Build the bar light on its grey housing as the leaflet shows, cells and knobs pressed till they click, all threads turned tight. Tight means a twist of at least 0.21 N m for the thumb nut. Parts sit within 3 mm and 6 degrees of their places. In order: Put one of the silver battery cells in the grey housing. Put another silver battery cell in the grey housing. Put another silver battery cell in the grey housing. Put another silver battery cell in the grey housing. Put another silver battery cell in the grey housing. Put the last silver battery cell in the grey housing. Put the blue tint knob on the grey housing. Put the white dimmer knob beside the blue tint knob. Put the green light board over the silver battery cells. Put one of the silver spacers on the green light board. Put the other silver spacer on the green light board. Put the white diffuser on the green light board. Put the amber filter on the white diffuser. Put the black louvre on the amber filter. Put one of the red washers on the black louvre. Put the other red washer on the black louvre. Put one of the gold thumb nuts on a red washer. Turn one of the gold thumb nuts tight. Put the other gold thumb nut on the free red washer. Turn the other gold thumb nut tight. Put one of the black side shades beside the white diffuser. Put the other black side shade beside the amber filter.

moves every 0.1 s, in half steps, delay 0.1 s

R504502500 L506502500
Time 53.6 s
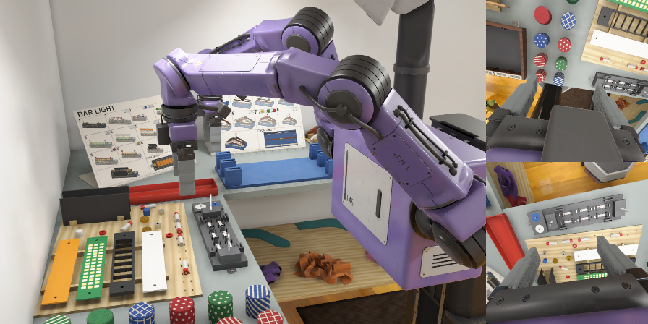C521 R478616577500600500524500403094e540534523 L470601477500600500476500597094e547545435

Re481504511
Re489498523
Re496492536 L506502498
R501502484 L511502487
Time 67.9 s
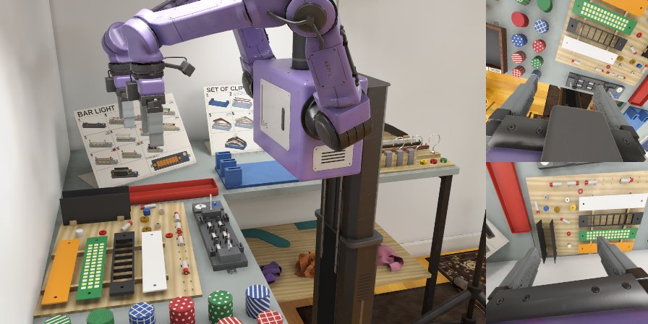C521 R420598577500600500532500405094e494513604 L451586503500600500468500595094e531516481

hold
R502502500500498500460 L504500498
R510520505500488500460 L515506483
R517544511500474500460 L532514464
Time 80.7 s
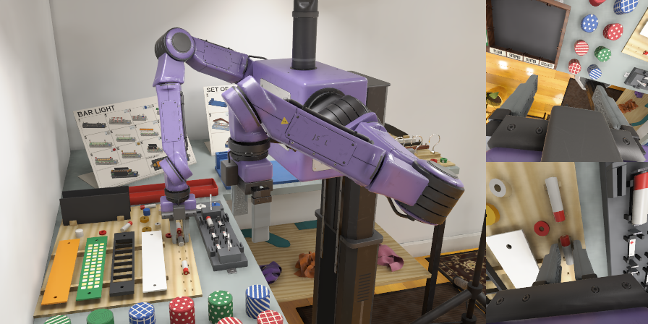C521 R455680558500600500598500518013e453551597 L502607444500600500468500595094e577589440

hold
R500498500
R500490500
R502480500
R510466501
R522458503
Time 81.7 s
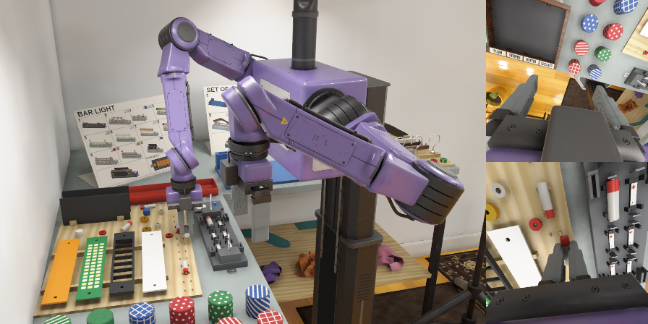C521 R463672558500600500598500519013e459542596 L502607444500600500468500595094e577589440

R590502509500492500500e557476441
R574502510e545484454
R546502507e523494475
hold
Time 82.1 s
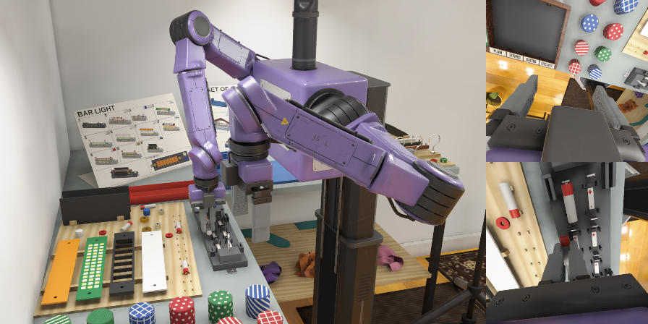C521 R476672559499600500597501523013e466538588 L502607444500600500468500595094e577589440

hold
hold
hold
hold
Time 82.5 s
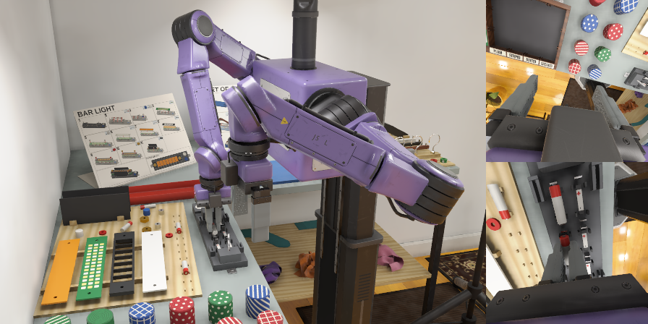C521 R479672560500600500597500523013e467538587 L502607444500600500468500595094e577589440

R500504502500498500500
R500508502e490510503
R500512502e484516505
R500512500e480518507
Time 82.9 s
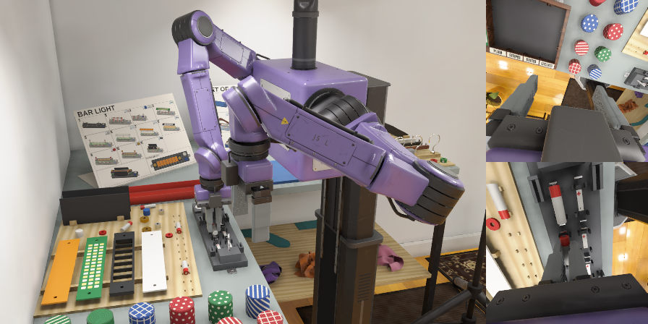C521 R479672560500600500597500524013e467539587 L502607444500600500468500595094e577589440

R500512500e484516503
R500512500e484516503
R500512500e484518503
R500514500e484520503
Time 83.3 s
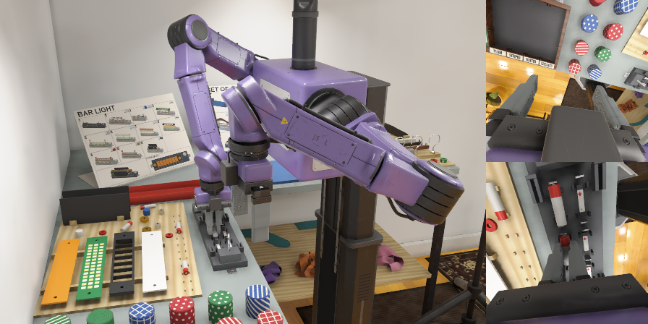C521 R479674560500600500597500524013e464541588 L502607444500600500468500595094e577589440

R500518500
R500520500
hold
hold
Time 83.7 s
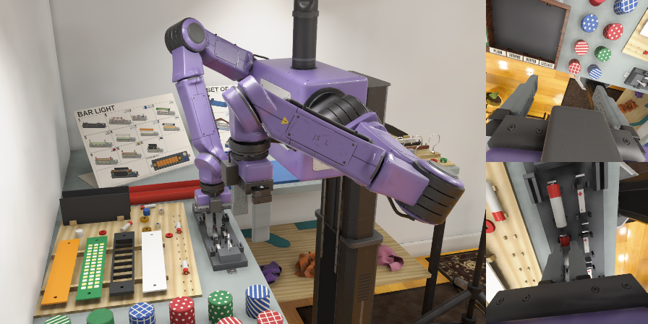C521 R479676560500600500597500524013e462543588 L502607444500600500468500595094e577589440

R500508500
R500504500
R500502500
hold
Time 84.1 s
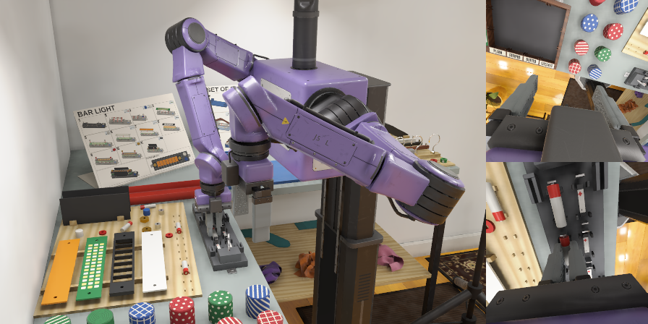C521 R479676560500600500597500524013e462543588 L502607444500600500468500595094e577590440

hold
hold
R500500500
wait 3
R500500500500500500510
R500500500500500500505
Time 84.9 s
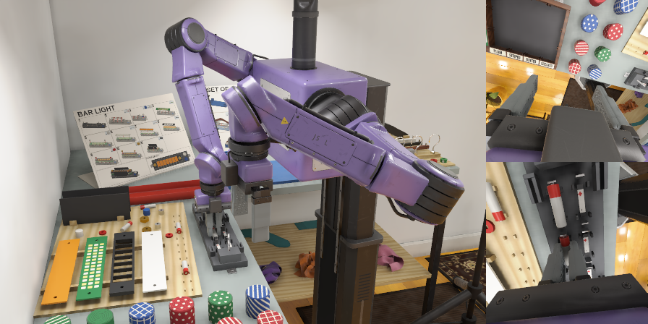C521 R479676560500600500597500524015e462543589 L502607444500600500468500595094e577589440

hold
hold
R500494500
R500482502
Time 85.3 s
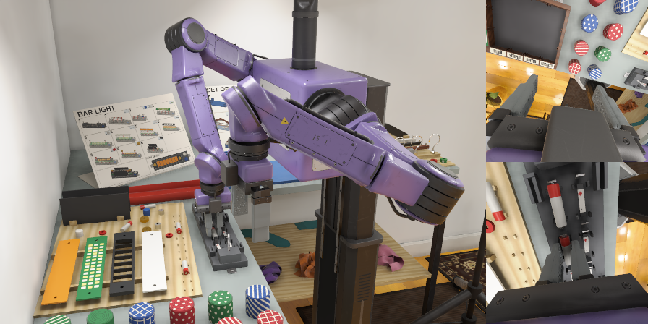C521 R479676560500600500597500524018e462543589 L502607444500600500468500595094e577589440

R496468504
R483456511
R463456520
R436468537500502500500
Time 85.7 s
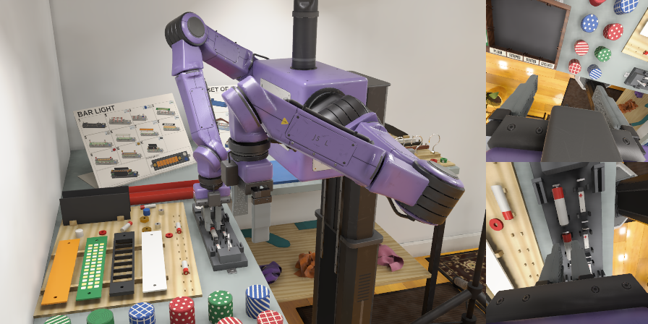C521 R476669561500600500597500524018e461539595 L502607444500600500468500595094e577589440

R413484551500504500500e461500596
R397498560
R394506562502504500500
R405510555502504500500
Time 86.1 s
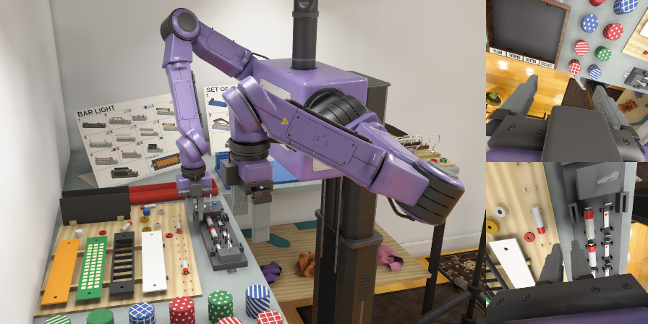C521 R463667569500600499597500522018e456539607 L502607444500600500468500595094e577589440

R430508542
R461504524
hold
R496500502
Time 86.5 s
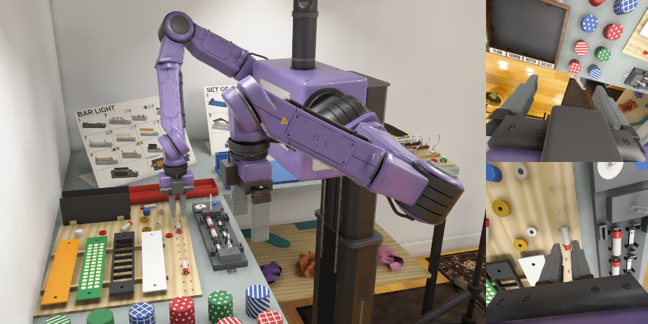C521 R452669575500600500598500521018e452542619 L502607444500600500468500595094e577589440

hold
hold
R500518500500502500508
R500536500e487524481
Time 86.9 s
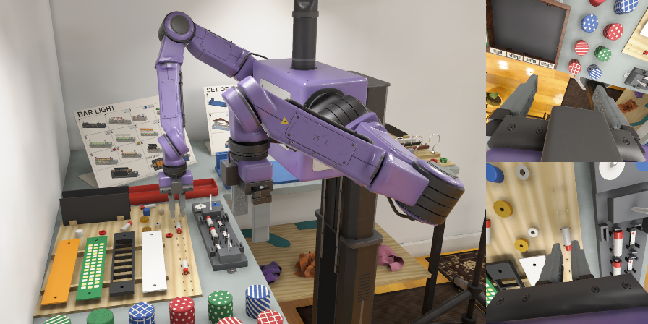C521 R452669575500600500598500521020e452542619 L502607444500600500468500595094e577589440

R500550500
R500552500
R500544500
R500532500
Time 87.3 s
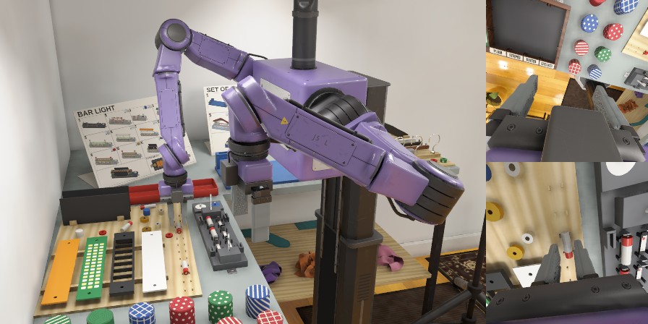C521 R451676575500600500598500520026e450546615 L502607444500600500468500595094e577589440

R500518500
hold
hold
hold
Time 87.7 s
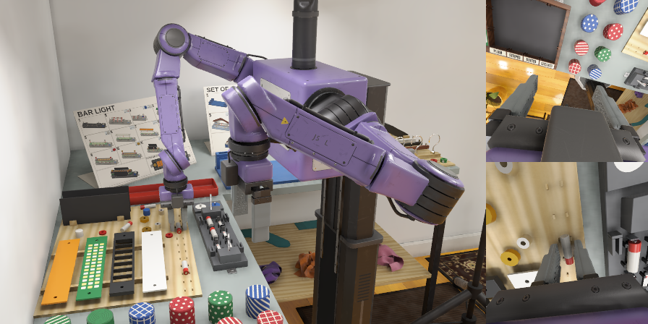C521 R451680575500600500598500520026e449549612 L502607444500600500468500595094e577589440

R500500500498500500474
hold
hold
hold
R500498500
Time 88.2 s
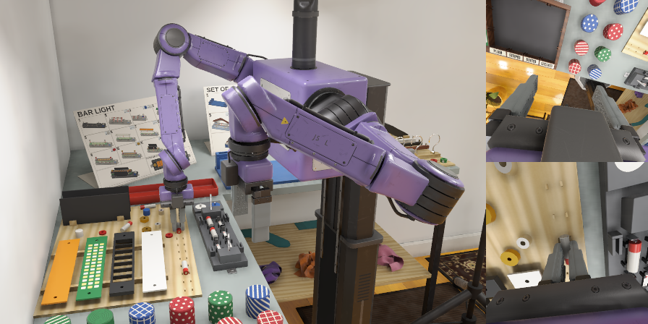C521 R452680575500600499598500520013e449549612 L502607444500600500468500595094e577589440

R500490500
R502478500500498500500
R508464494500482500500
R517456487500462500500
R525458481502442500500e505484522
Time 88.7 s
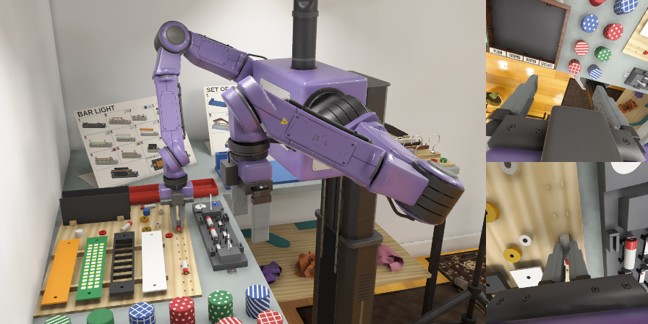C521 R452676575500600499597500525013e450546615 L502607444500600500468500595094e577589440

R529468478502430500500e501494516
R531480476500426500500e497504510
R531486476500424500500e498506502
R531492476500424500500e496510498
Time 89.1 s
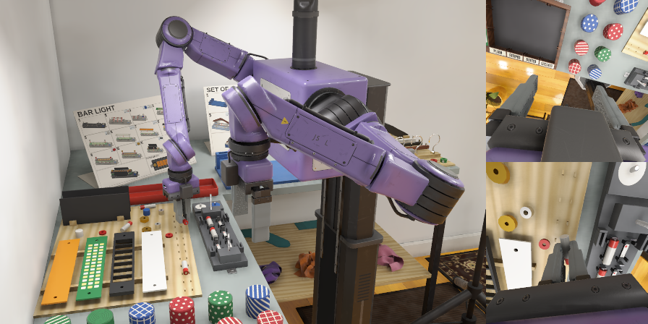C521 R456671572500600500583500556013e450545616 L502607444500600500468500595094e577589440

R531492476500424500500
R531494476500426500500
R533496476500426500500
R533496478500426500500
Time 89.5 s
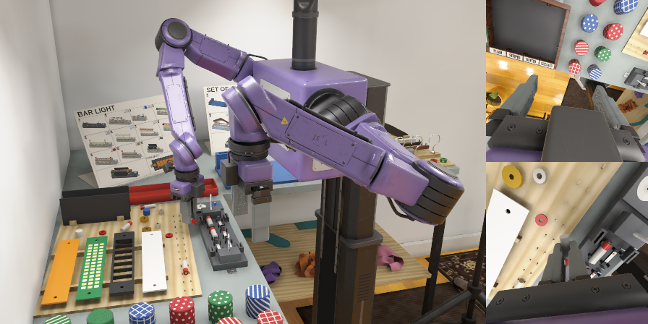C521 R462669567500600500547500588013e450547615 L502607444500600500468500595094e577589440

R533496476500424500500e492516492
R531496476500424498500e492516492
R531496476500426498500e492518492
R531496476498426500500e495514490
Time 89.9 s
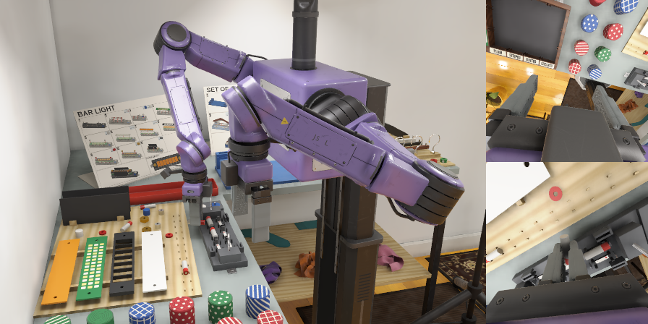C521 R467669564500600500510500600013e449549613 L502607444500600500468500595094e577589440

R531496476498426500500
R531496476498424500500
R531496476500424500500
R531496476500424500500e497516482
